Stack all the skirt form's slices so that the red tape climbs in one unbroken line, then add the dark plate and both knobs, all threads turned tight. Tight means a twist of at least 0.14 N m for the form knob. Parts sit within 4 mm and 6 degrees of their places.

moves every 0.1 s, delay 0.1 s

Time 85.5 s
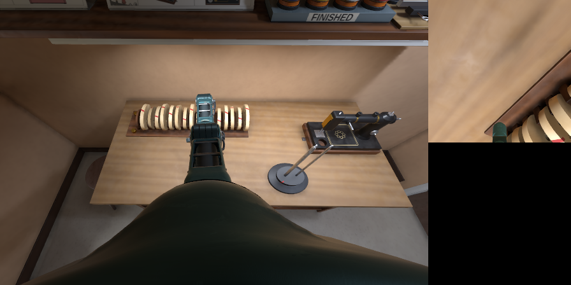C559 R489691362500600500492500600148t500416653i573542653m427542653e492608318 E496560

hold
R503505505504498499500t500506500i495497500m505497500
R507513512511494498500t500512500i490494500m510494500
R511515515517492497500t500511500i490494500m510494500
R513510514519491496500t500509500i491495500m509495500
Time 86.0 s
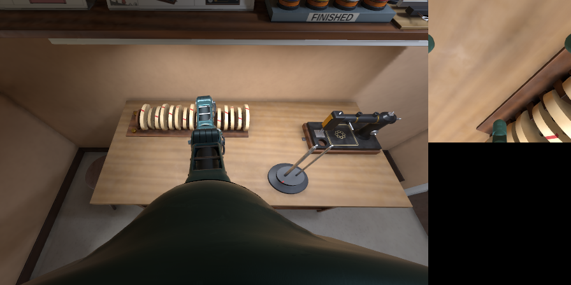C559 R491694365502599510486490599134t500425653i565538653m435538653e492611316 E496560

R515505512520491496500t500506500i491495500m509495500
R517501509523490496500t500505500i491495500m509495500
R519498506527488495500t500505500i491495500m509495500
R520492501529487495500t500507500i491495500m509495500
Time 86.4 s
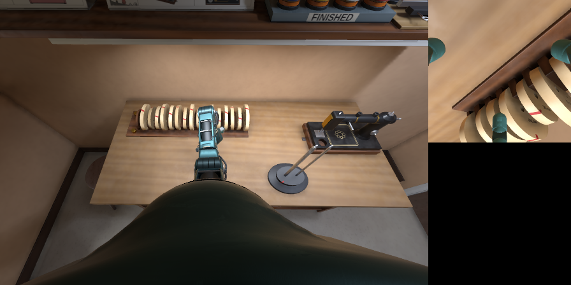C559 R498696371503591541471461588113t500433653i555532653m445532653e494628300 E496560

R520487497529488495500t500508500i491495500m509495500
R516486495524490495500t500508500i490494500m510494500
R512489496519492496500t500508500i490494500m510494500
R507493498512495497500t500508500i490494500m510494500
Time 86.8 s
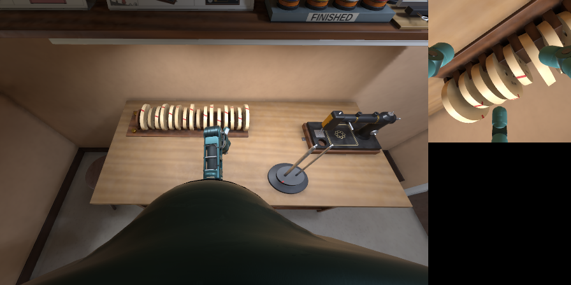C559 R505690371499570572455436562090t500442653i544525653m456525653e497641276 E496560

Rt500508500i490494500m510494500
Rt500508500i489494500m511494500
Rt500511500i489494500m511494500
Rt500512500i489494500m511494500
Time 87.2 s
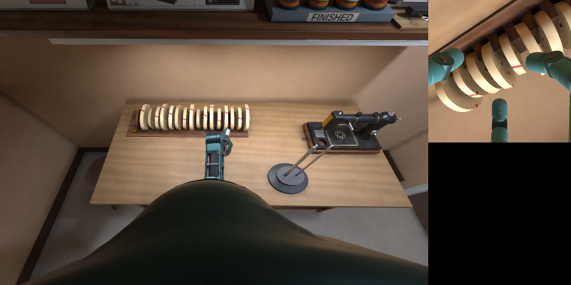C559 R507689370498564577452432556065t500452653i532518653m468518653e498643270 E496560

Rt500513500i495497500m505497500
Rt500513499i496497499m504497499
Rt500505499i496498499m504498499
Rt500510496i484491493m516491493
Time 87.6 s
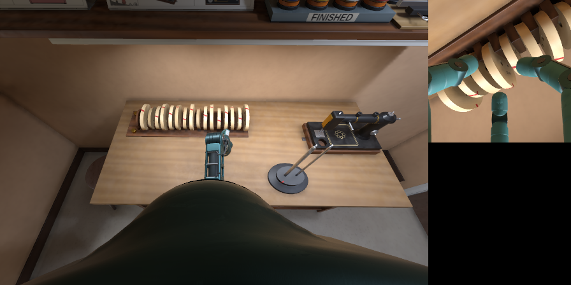C559 R507689370498564577452432556042t500468653i524514653m476514653e498643270 E496560

Rt500503500i499500500m501500500
R500502500t500503501
R500508500t500500502e500508500
R500516500t500505498i494496497m506496497e500517500
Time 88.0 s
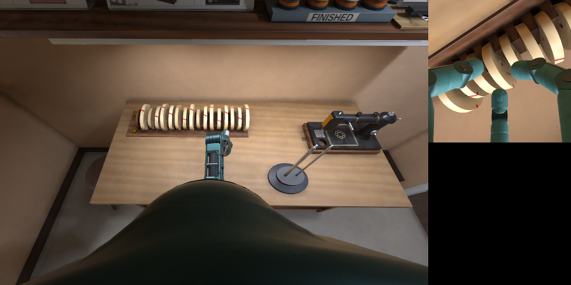C559 R507690370498564577452432556034t500472652i521512652m479512652e498643270 E496560

R500522500t500501500i501501500m499501500e500522500
R500522500i502501501m498501501e500522500
R500518500e500520500
R500510500e500513500
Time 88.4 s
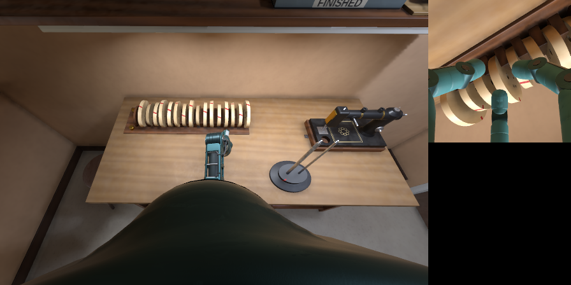C559 R507690370498564577452432556034t500474652i521512652m479512652e498642270 E496560

hold
hold
hold
hold
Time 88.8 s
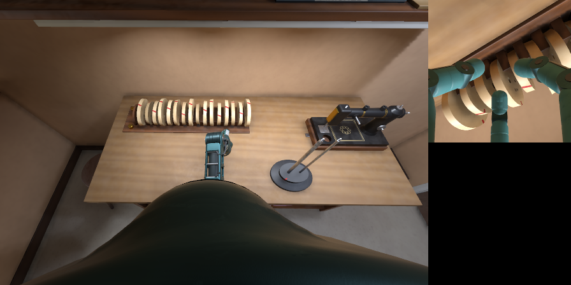C559 R507689370498564577452432556036t500473652i522513653m478513653e498643270 E496560

E503499
E521493
E552483
E586473
E608465
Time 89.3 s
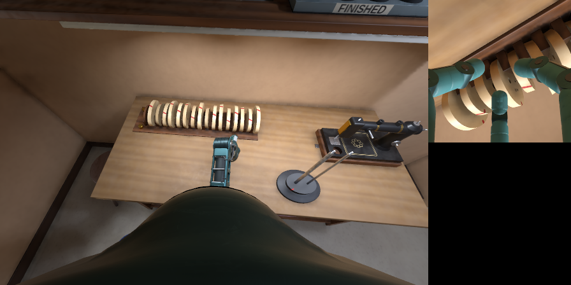C557 R522690368507564576459432561036t500473652i522513653m478513653e502643269 E502557

E612464
E596469
E563480
hold
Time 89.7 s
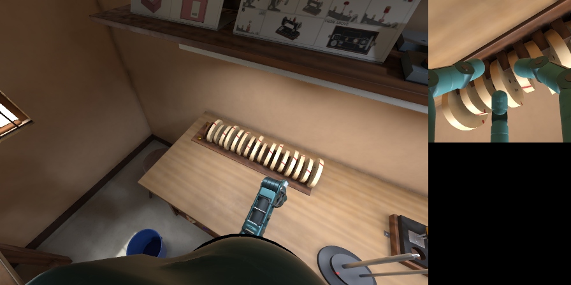C549 R578692342539564566489432573036t500473652i522513653m478513653e517646262 E528549

hold
hold
hold
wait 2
R507502514503500498500
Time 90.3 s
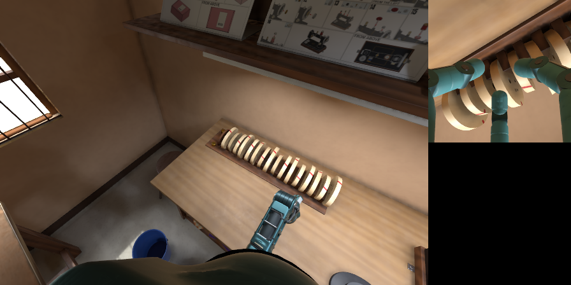C548 R586693336544564563495432573036t500473652i522513653m478513653e519646260 E532548

R516504529506501495500
R522503533505501496500
R522502527503500498500
R514500515
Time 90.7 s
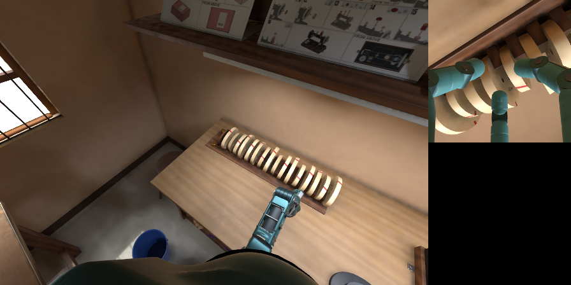C548 R591694345547559566492429569036t500473652i522513653m478513653e523644267 E532548

R505500504
hold
hold
E498500
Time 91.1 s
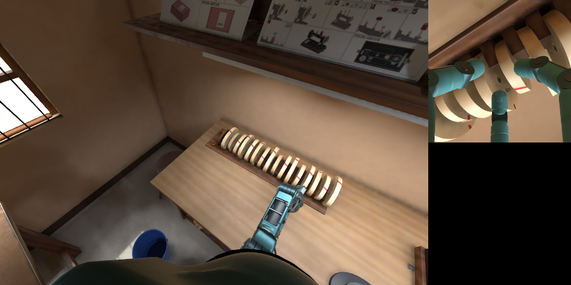C548 R595694349548557567491428569036t500473652i522513653m478513653e526642270 E532548

E484501
E458504
E425507
E393510
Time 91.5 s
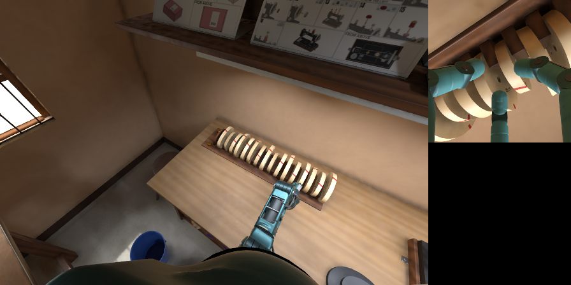C548 R588694354544558569487428568036t500473652i522513653m478513653e524642272 E529548

E368512
E353513
E351513
E360512
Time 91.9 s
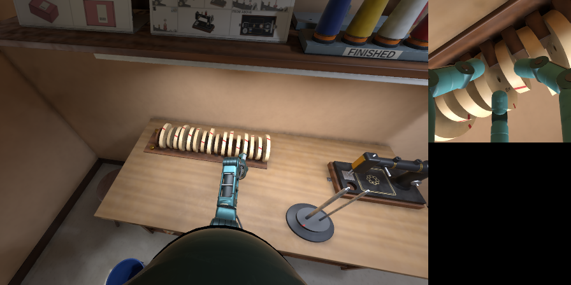C551 R517693383505557582456428553036t500473652i522513653m478513653e501641280 E500551

E382510
E413508
E449504
hold
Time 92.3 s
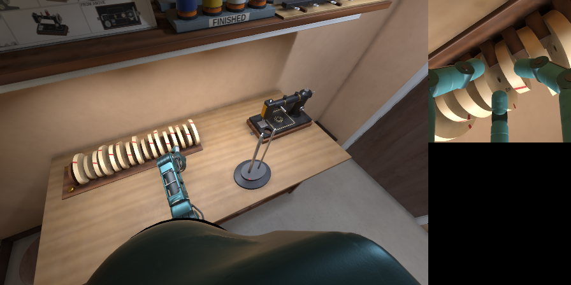C553 R437692372462557572435428523036t500473652i522513653m478513653e477640275 E469554

hold
hold
hold
hold
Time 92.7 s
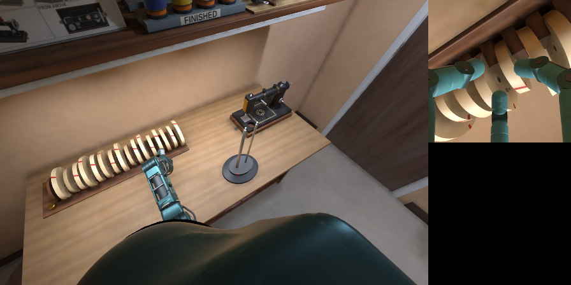C554 R426692366456557569433428518036t500473652i522513653m478513653e473640273 E464554

hold
R494496498500508500500
R489492497500516500500
R485489496500521500500
R483489497500522500500
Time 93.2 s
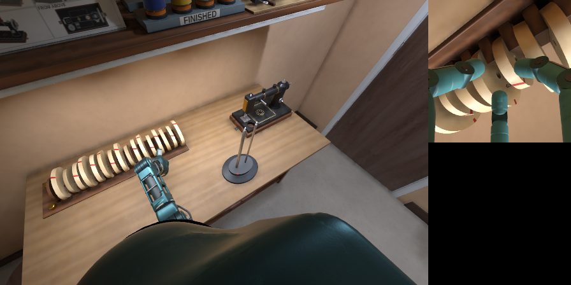C554 R423690366467557575437428527036t500473652i522513653m478513653e470639273 E464554

R485492502500516500500
R488496510500509500500
R490499515
R490499517
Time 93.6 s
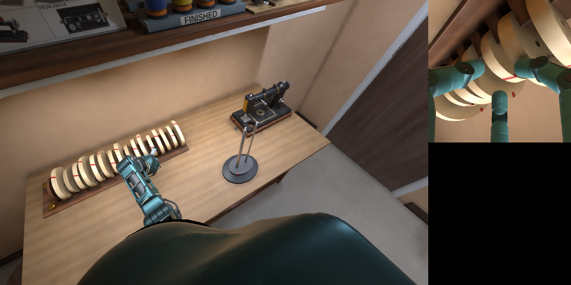C554 R418687368483557580444428540036t500473652i522513652m478513653e462634278 E464554

R491500517
R493500513
R501501501500499500500
R511502489500496500500
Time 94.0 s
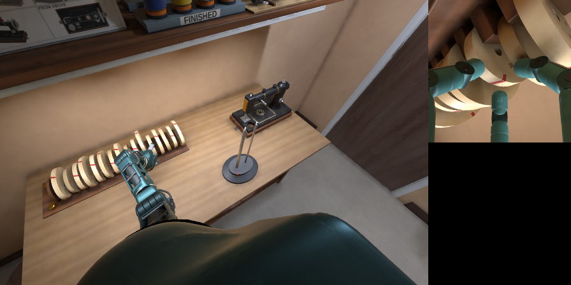C554 R415687374483557580444428539036t500473652i522513652m478513653e456628285 E464554

R519504489500487500500
R523505496500479500500
R524506501500476500500
R523507502500476500500
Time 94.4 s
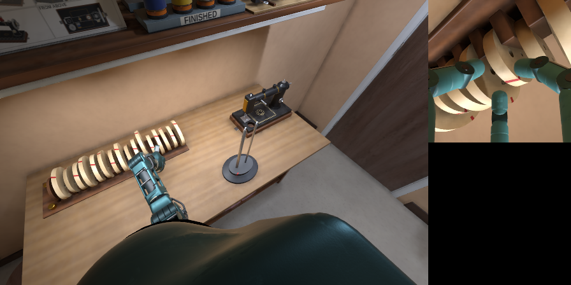C554 R422689371466558574436428527036t500473652i522513653m478513653e466636279 E464554

R521508502500476500500
R519507502501478500500
R511504506501484500500
R502502509500492500500
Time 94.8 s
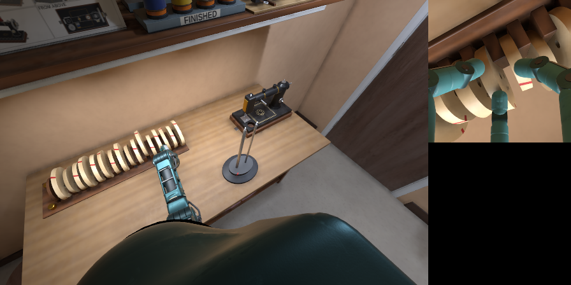C554 R430692371444557560431427504036t500473652i523513653m478513653e476639277 E464554

R494501513500497500500
R491501515
R491501515
R492500512
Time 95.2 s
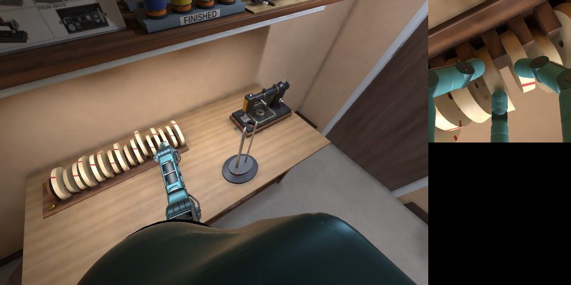C554 R428692377441557557431427501035t500473652i523513653m478513652e475636283 E464554

R493497503500505499500m499501500
R492494494500510500500
R488493490499515500500
R485492493500517500500
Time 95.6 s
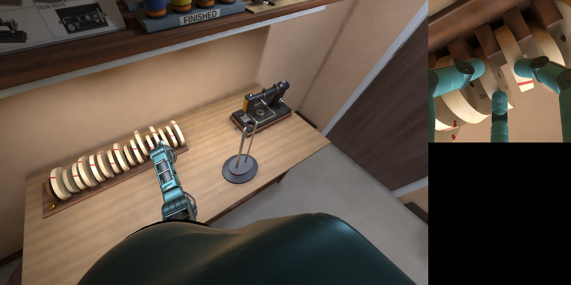C554 R424691377447557562432428508036t500473652i523513653m477513652e472635284 E464554

R487497500500512500500
R490504506500505500500
R493506509
R495506508500500500500
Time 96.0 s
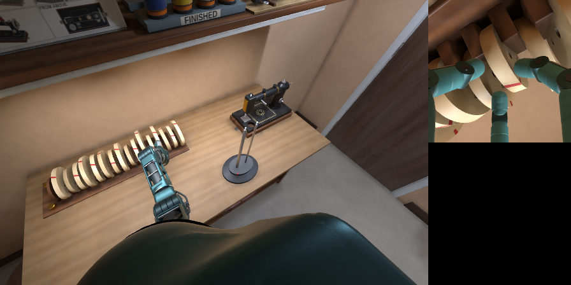C554 R420690378456557569433428518036t500473652i523513653m477513652e467633284 E464554

R498504505
hold
hold
Rt500502500i497499500m502499500
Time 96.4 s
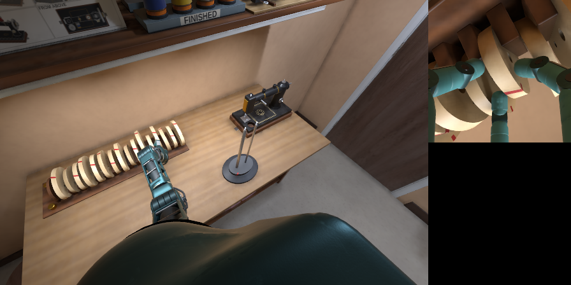C554 R419691380456557570433428518036t500473652i523513653m477513652e465631287 E464554

Rt500504500i496497500m504498500
Rt500504500
Rt500504500i495497500m504498500
R500500500499500501500t500504500i500500499m504498500
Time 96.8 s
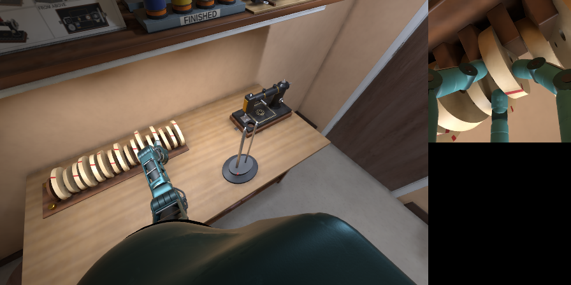C554 R419691379456557569433428518029t500477652i520512653m480511652e465630287 E464554

Rt500504500i500500499m504498500
R501500501t500505500m504498500
R501500501500499501500t500505500m504498500
R501500501t500505500m504498500
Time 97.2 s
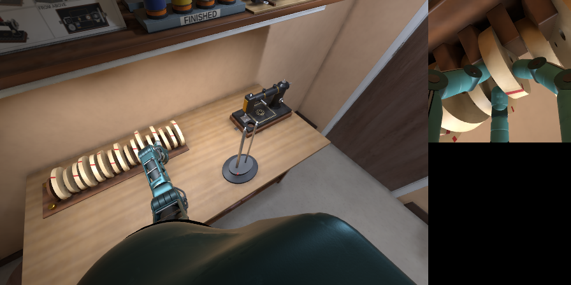C554 R419691379456557569434427518024t500482652i521512653m484509652e465630287 E464554

R501500501499499502500t500505500m504498500
R502500501498498502500t500505500i499500500m504497500
R502500501498498502500t500506500m505497500
R502500501499498502500t500506500m505497500
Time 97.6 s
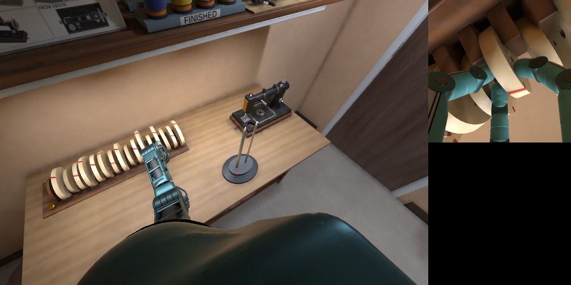C554 R419692380452557567435426518018t500487653i522513653m488507653e466630288 E464554

R502501502499498503500t500506499m505497499
Rt500507499m505497499
Rt500507496i489494495m508496495
Rt500517489i475486487m520488485
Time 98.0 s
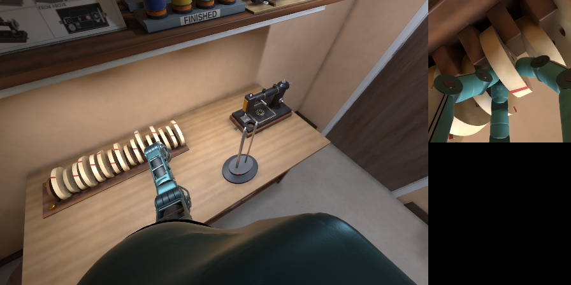C554 R420692380449557565437424517013t500492653i524514654m493504653e467630289 E464554

R501499499t500525481i464479476m530483473
R505493494501500501500t500527480i462478473m531482470
R509486487503500502500t500528479i461477470m533481468
R514477479505500503500
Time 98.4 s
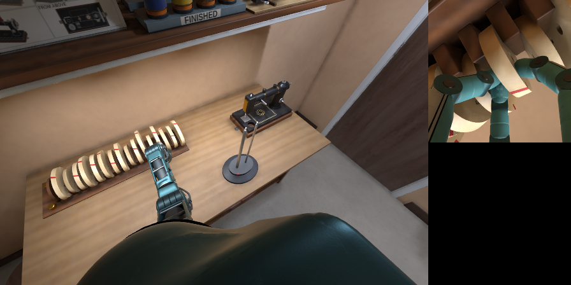C554 R421690378449556565438424517008t500494651i522513653m495503651e469632287 E464554

R518470473507500504500
R521465466508500505500i461478471
R524460464509501507500
R530459472509507513500
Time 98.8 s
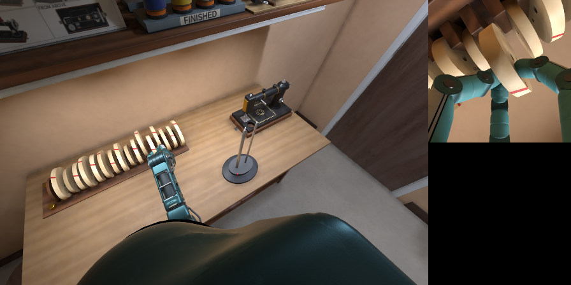C554 R429677366446546570442419510008t500494651i522513652m495503651e477642271 E464554

R536460483508514519500
R540463491507518523500
R542465496506520524500
R543467498505521525500
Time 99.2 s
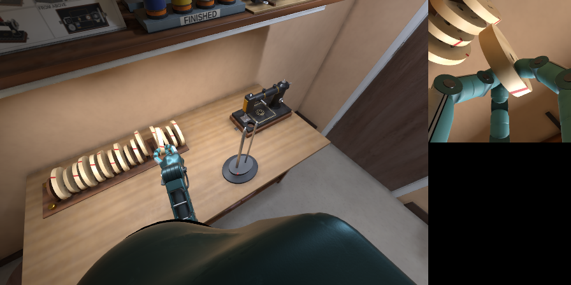C554 R445660360453524585469406510008t500494651i522513652m495503651e487647254 E464554

R543467498505521526500
R543467498505520526500
R544466498505520525500
R545465498505519525500
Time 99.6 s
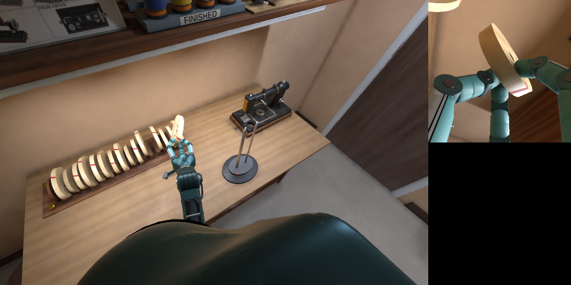C554 R464645359476505597509401507008t500494651i522513652m495503651e491647245 E464554

R545465497506519526500
R545466496507519526500
R545466495507519526500
R547466495507518526500
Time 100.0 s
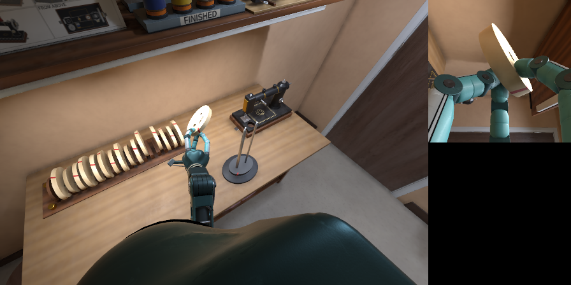C554 R484630358504493600545411492008t500494651i522513652m495503651e491647240 E464554

R548466495507518526500
R549467495508517526500
R548469495509516525500
R540475494508514521500
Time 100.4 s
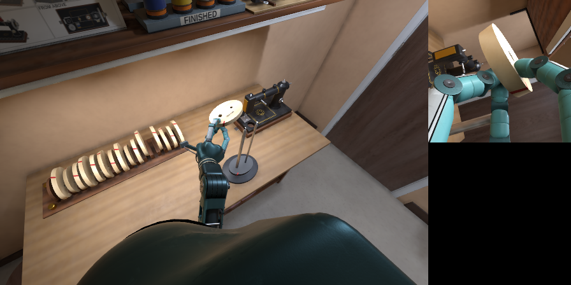C554 R506616356532490594571436469008t500494651i522513652m495503651e491647241 E464554

R529481495506510516500
R516490497504506509500
hold
hold
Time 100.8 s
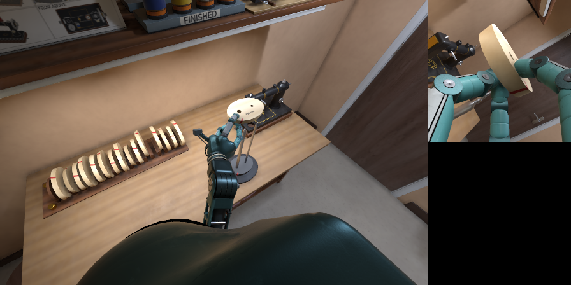C554 R517609354546492588577454456008t500494651i522513652m495503651e492647245 E464554

hold
R506505497
R512511494499500500500
R515515492499499500500
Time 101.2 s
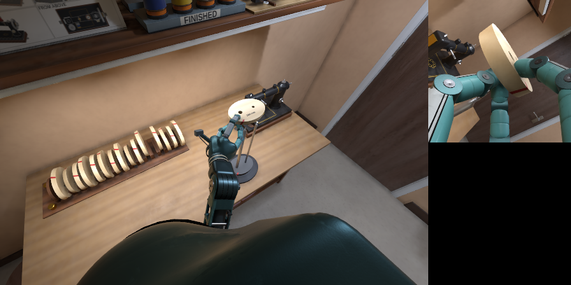C554 R518611353546492588577454456008t500494651i522513652m495503651e492647244 E464554

R515516493499499500500
R512516494
R508516496
R504514499
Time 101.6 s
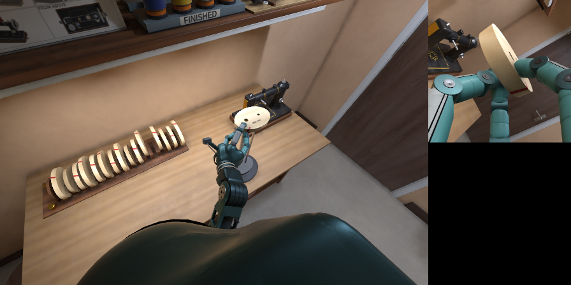C554 R524618350545493589577453457008t500494651i522513652m495503651e490647240 E464554

R501512500
R499511500499500500500
R499511500
R500514500
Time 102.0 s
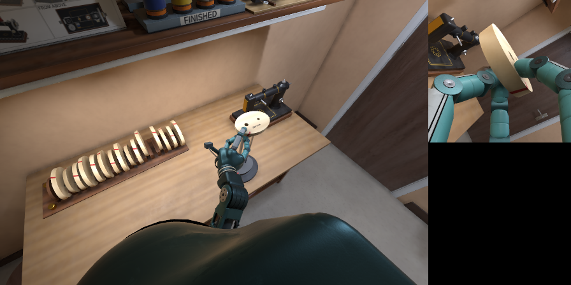C554 R524623350545494589577453457008t500494651i522513652m495503651e489647237 E464554

R500517500
R500526499
R500535500
R500544500
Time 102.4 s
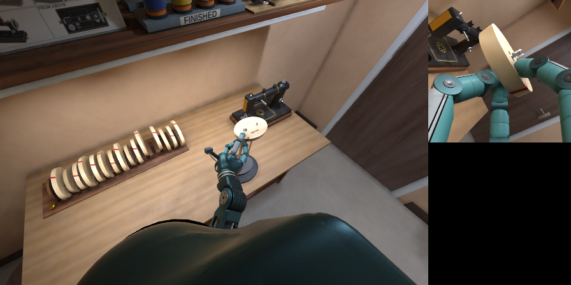C554 R524633350545494589577453457008t500494651i522513652m495503651e487647234 E464554

R500550500
R499553499t500523484i466481478m527484476
R499554499t500519487i470483482m524486480
R500554500
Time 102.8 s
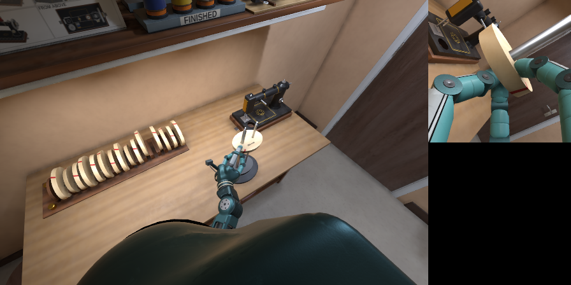C554 R524654350545494589577453457008t500494651i522513653m495503651e486646231 E464554

R500553500
R500553500t500521486i468482480m525485479
R500551500t500524484i465480477m528484475
R500544499t500526481i462478473m531482471
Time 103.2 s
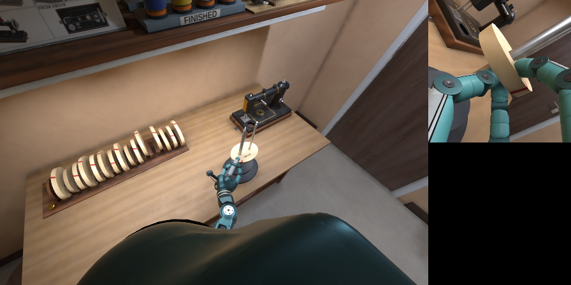C554 R524677350545494589577453457009t500494651i522513653m495503651e488647234 E464554

R500534499t500527480i461477471m532481469
R500519500
Rt500525482i463479474m530483472
Rt500526481i463478473m531482471
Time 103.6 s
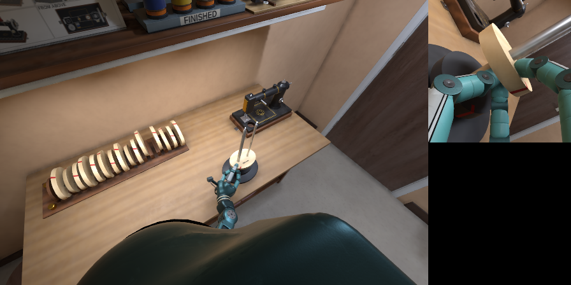C554 R525689350545493589577453457008t500494651i522513652m495503651e490647241 E464554

Rt500521486i468482480m526485478
Rt500519487i470483482m524486480
hold
R500503500t500516489i473484484m521488483
R500507500499500500500t500502496i483490492m506496493
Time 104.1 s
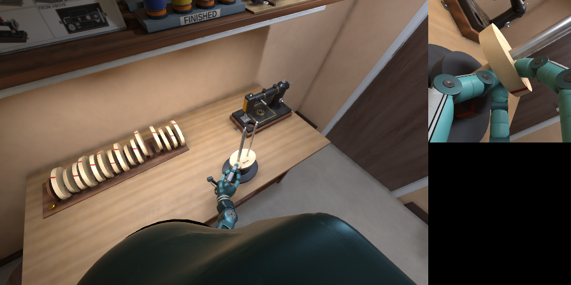C554 R524689350545494589577453457009t500494651i522513653m495503651e490647241 E464554

R500509499498500501500t500486500i496498498m489506500
R500508499497500501500t500480502i501500500m483510502
R500507499496500501500t500480503m482510503
R500506500495500502500t500485502m485508503
